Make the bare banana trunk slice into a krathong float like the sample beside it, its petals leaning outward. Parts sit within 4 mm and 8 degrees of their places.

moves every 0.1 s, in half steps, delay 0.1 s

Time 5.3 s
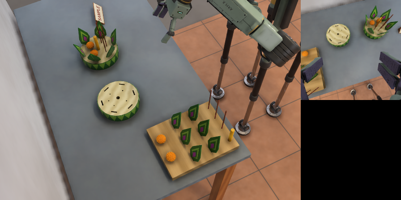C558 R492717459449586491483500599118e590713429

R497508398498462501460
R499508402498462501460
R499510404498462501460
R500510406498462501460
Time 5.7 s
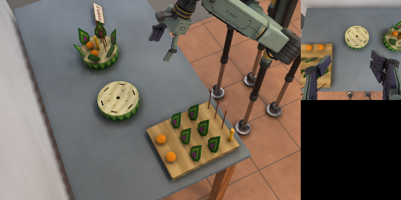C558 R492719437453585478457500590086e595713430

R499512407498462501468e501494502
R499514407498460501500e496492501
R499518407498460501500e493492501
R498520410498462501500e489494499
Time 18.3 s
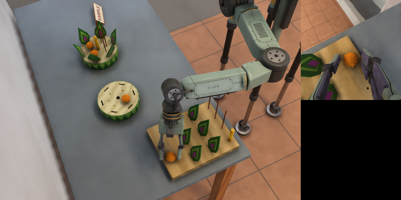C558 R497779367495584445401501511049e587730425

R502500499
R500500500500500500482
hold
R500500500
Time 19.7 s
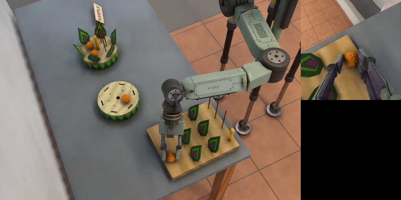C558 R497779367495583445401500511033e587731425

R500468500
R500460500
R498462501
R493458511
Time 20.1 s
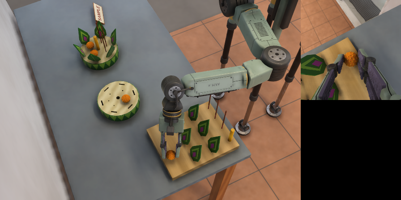C558 R497774367494583445401500511033e587728425

R486450521500502500500
R475444540500508500500
R463438557500512500500
R454444574500512500500
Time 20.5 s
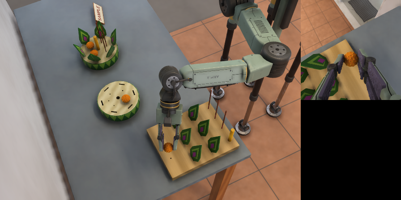C558 R494763371493583445401500513033e586723426

R449452581500512500500
R446464583500512500500
R442472588500514500500
R442480591500514500500
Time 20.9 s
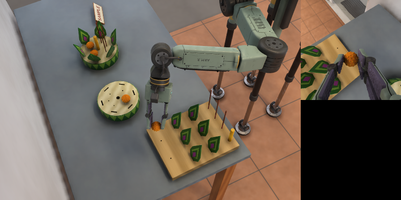C558 R484753388488583446402500522033e580717426

R443486590502512499500
R442494591503512500500e446496499
R439500594501514502500
R442506591500514500500
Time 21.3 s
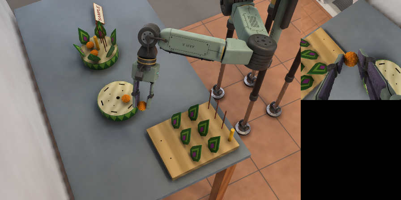C558 R472750407483583448405500531033e570714426

R443512593500514500500
R445520589500512500500
R447528585500512500500
R452536575501512502500
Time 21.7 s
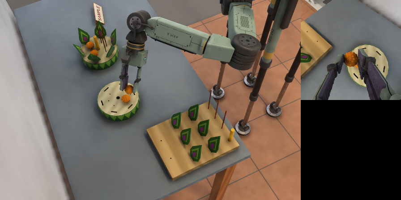C558 R460752426478583449408500540033e557713427

R461540561501510502500
R474542541502508499500
R484540525
R494538512
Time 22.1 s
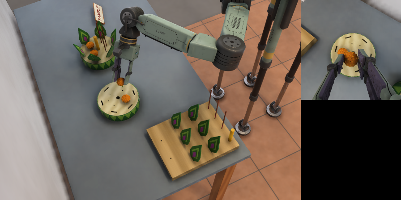C558 R451760440474583451412500547033e547716428

R498532504
R500520500
hold
hold
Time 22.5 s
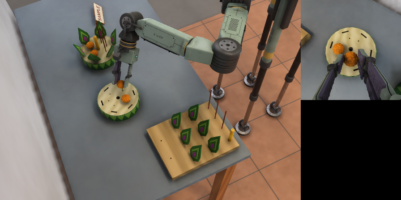C558 R450767441474584451412500547033e545719428

hold
R500506500
R500512500
R500514500
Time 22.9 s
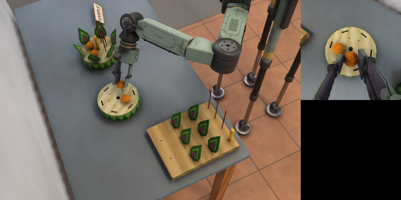C558 R450768441474584452412500547033e545719428

R500512500
R500510500
R500510500
hold
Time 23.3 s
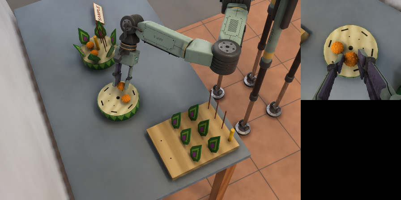C558 R450770441474584452412500547033e545720428

hold
hold
R500508500
R500518500
R500522500
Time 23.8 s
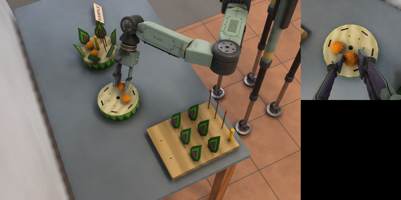C558 R450771441474584452412500547033e545721428

R500518500
hold
hold
hold
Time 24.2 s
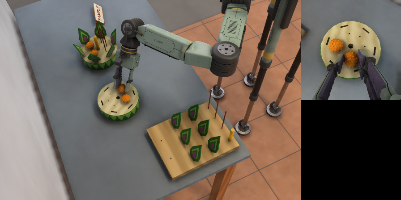C558 R450775441474584451412500547033e545722427

R500500500500500500511
hold
hold
hold
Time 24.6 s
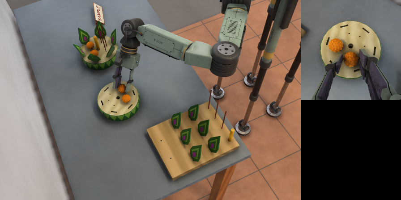C558 R450775441474584451412500547043e545722427

hold
hold
hold
hold
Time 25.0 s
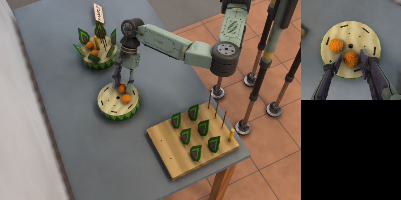C558 R450775441474584451412500547044e545722427

hold
hold
R500484500
R500466500
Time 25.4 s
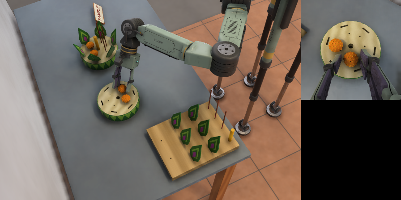C558 R450775441474584452412500547044e545722427

R502454499
R506452498500502500500
R518448491500504500500
R534444481500506500500
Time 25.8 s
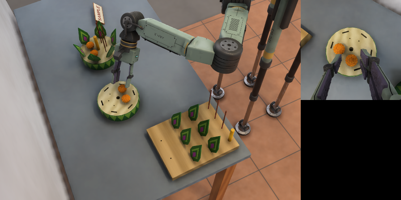C558 R451765441474584452412500548044e546718428

R554438468498508501500
R570438460500512500485
R583444453500514500500e609500491
R590448450500514500500
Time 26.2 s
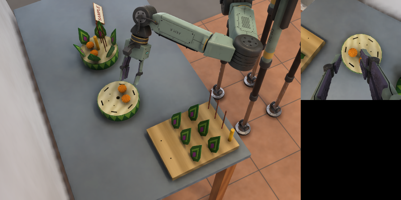C558 R463752434470583454416500554043e560714426

R590456450500514500500
R592458449500514500500
R593462447500512500500
R595466446499512498500
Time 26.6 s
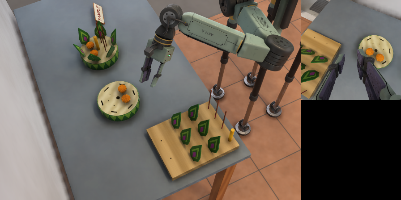C558 R482743424464583457422499563029e585716427

R597470445499512498500
R597472445500514500500
R595474443500514500500
R595478443500512500500
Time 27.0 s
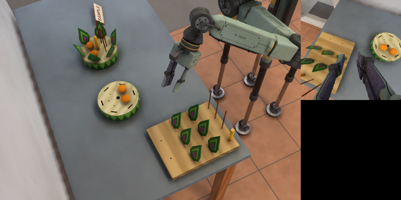C558 R503736412460583460429500570029e607722433

R595484443499512498500
R597486442499512498500
R598492444500512500500
R598498444500512500500
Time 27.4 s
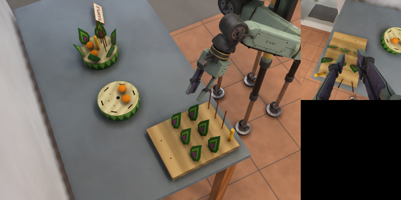C558 R523733400457583464436500576029e622730441

R597506442500512500500
R593516443499512498500
R583528450499510498500
R569538459499508498500
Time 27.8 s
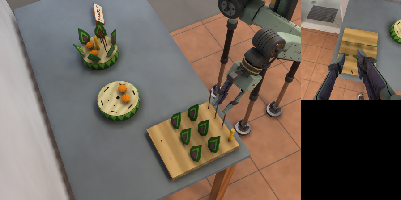C558 R543735388453582468443500582029e631738448

R548542470500506500500
R529540482
R514536492e503528508
R505534496e498528504
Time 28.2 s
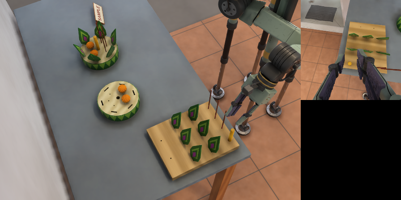C558 R553743383452582470446499584029e634745452

R500522500
R500508500
hold
hold
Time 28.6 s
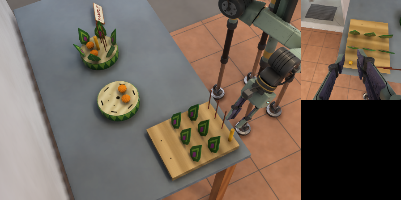C558 R553747383452582469446500584029e634750453

R500516500
R500534500
R500556500
R502570499
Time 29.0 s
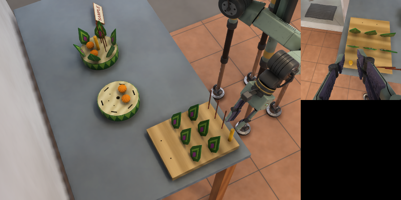C558 R553752383452582469446500584029e635752454

R500574500e498554517
R500566500e494554515
R500550500e487550510
R500534500e487538505
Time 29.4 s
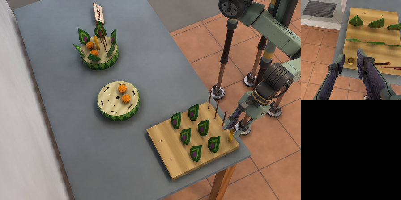C558 R553766382452582469446500584029e634762457

R500518500e491522502
Re496506498
hold
R500500500500500500480
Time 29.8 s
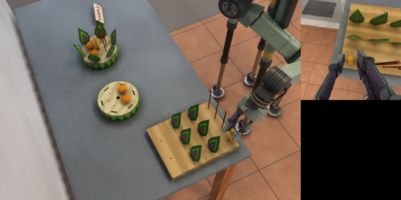C558 R553769382452582469446500584029e633768458

hold
hold
hold
hold
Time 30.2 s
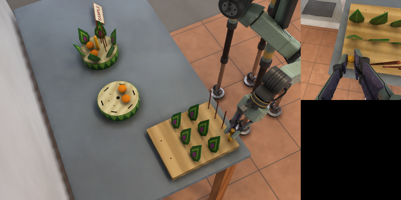C558 R553769382452582469446500584013e633768458

R500498500500500500495
hold
R500500500500500500495
R500500500500500500504
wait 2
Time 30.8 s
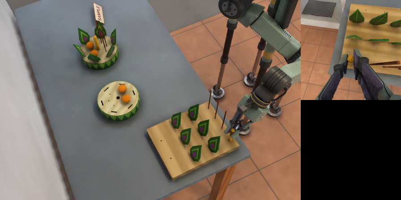C558 R553769382452582469446500584013e633768458

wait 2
R500484500
R500466500
R498452501
R497444502
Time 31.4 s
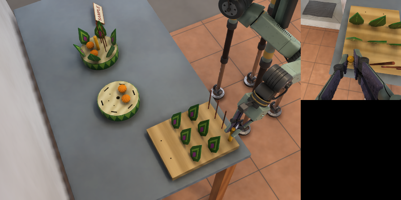C558 R553766382452582469446500584013e633766457

R487434505
R473426511
R450426521
R431432531
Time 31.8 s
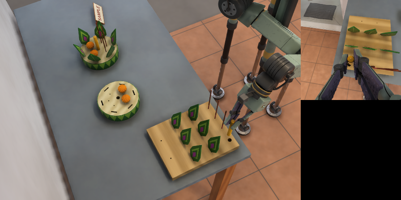C558 R550752384452582469446500584013e632756452

R416442538
R408452541500500500500
R402464546
R399472549
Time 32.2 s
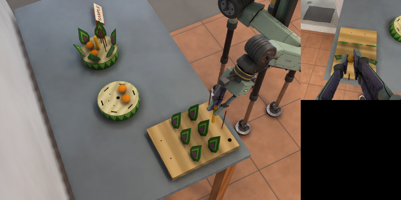C558 R534740391453583469446500584013e625745443

R396482548
R399488546
R397492550
R399494549e427470465
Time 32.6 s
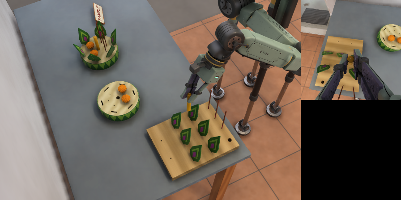C558 R512735401453583469446500584013e613736435

R396500548e420476466
R396504548500498500500
R396506548
R399512549
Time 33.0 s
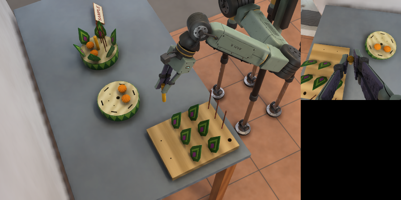C558 R490735412453583469445500584013e597730428

R400516548
R397520547
R399526546
R402532543
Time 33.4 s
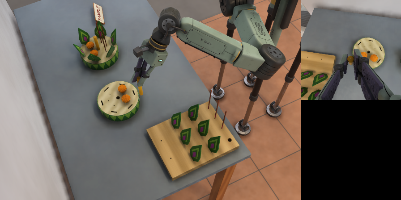C558 R469738422454583469445500583013e578724424

R411542539
R428548531
R449550522
R469550512
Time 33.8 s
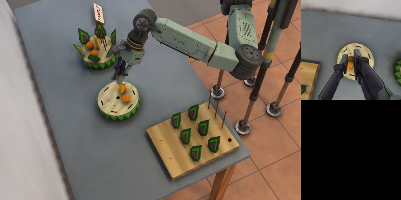C558 R450746430454583469445501583013e560724424

R485546504
R496540501
R500524500
hold
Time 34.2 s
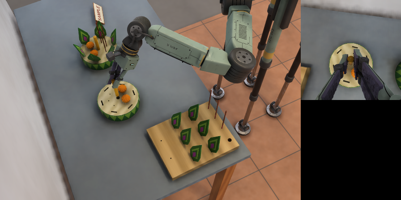C558 R445756432453583469445500583013e557729424

hold
hold
hold
R500506500
R500512500
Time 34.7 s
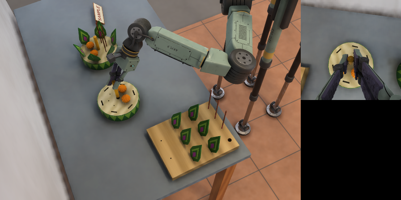C558 R445757432453583469445500583013e557729424

R500514500
R500512500
R500510500
R500510500
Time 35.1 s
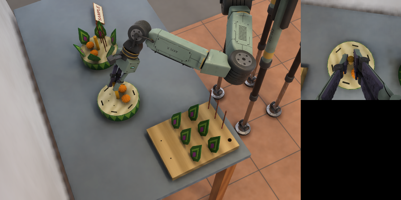C558 R445760432453583469445500583013e558730424

hold
hold
hold
R500512500
R500522500
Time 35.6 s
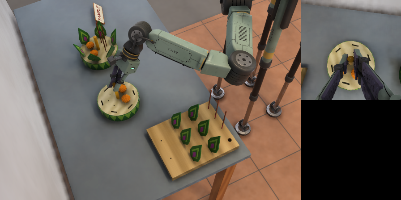C558 R445761432453583469445500583013e558731424

R500526500
R500524500
R500516500
hold
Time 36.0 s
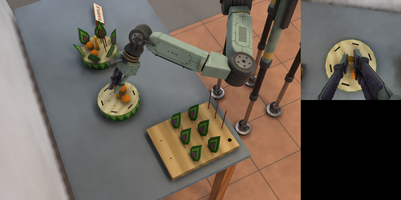C558 R445765432453583469445500583013e558733424

hold
R500502500500500500515
hold
hold
